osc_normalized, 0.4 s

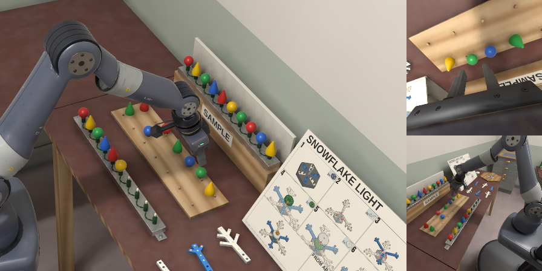R 610 94 892, 31 6 -95, -16 99 1, 36. Camera 72 -1093 2113, 31 68 -66, 94 -32 11

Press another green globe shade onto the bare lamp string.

[0.079, -0.020, -0.038, -0.005, -0.004, -0.008, 0.34]
